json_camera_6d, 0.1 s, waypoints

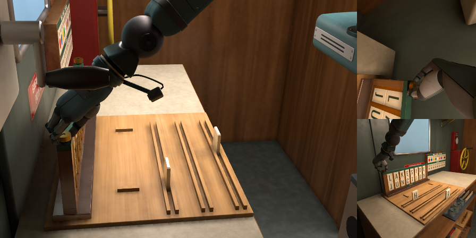R -215 30 825, -46 62 64, -59 33 -74, 13, tips 15 27 125, 15 66 126, 6 44 74. Base. Camera 597, 3 -90 -43
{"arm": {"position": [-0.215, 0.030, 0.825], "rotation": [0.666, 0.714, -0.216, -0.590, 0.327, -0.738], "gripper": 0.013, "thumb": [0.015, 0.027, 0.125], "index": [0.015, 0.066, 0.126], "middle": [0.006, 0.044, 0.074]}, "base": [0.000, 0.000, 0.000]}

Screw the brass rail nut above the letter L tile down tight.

{"arm": {"position": [-0.216, 0.030, 0.825], "rotation": [0.667, 0.710, -0.227, -0.598, 0.327, -0.732], "gripper": 0.000, "thumb": [0.015, 0.031, 0.124], "index": [0.016, 0.060, 0.125], "middle": [0.006, 0.044, 0.074]}, "base": [0.000, 0.000, -0.001]}
